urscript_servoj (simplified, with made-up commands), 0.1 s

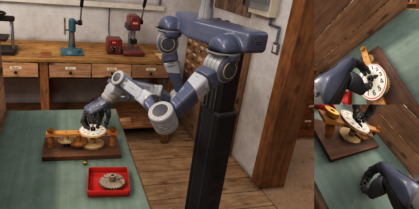R joints 28 -13 -6 112 20 -69 -37, 385 -244 26, 0 0 -100, 98 22 0, 15, tips 15 31 124, 24 60 125, 7 60 125, -10 40 63, -21 39 56. L joints 6 58 -82 89 23 -83 70, 485 -67 128, 0 0 -100, -99 14 0, 23, tips 15 -28 124, 24 -64 126, 6 -66 125, -10 -43 56, -22 -42 51. Torso joints 693. Base. Camera 870 1187 777, -44 -81 -38, -89 45 9
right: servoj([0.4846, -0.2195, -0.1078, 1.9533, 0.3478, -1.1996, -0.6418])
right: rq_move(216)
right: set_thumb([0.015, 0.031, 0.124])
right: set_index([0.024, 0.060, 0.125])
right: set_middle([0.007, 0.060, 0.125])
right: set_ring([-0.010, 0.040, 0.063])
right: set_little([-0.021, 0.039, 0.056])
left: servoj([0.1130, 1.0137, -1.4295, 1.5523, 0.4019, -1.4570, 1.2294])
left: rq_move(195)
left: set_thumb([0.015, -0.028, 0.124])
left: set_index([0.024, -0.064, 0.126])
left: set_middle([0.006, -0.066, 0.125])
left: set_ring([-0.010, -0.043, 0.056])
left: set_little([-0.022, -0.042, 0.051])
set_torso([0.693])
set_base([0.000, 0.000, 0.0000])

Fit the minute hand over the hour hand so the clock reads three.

right: servoj([0.4846, -0.2199, -0.1082, 1.9513, 0.3479, -1.1983, -0.6418])
right: rq_move(255)
right: set_thumb([0.016, 0.042, 0.121])
right: set_index([0.023, 0.054, 0.123])
right: set_middle([0.006, 0.054, 0.123])
right: set_ring([-0.010, 0.040, 0.060])
right: set_little([-0.020, 0.039, 0.055])
left: servoj([0.1050, 1.0499, -1.3852, 1.5815, 0.4380, -1.5115, 1.2092])
left: rq_move(188)
left: set_thumb([0.015, -0.027, 0.124])
left: set_index([0.024, -0.068, 0.125])
left: set_ring([-0.010, -0.041, 0.060])
left: set_little([-0.022, -0.041, 0.054])
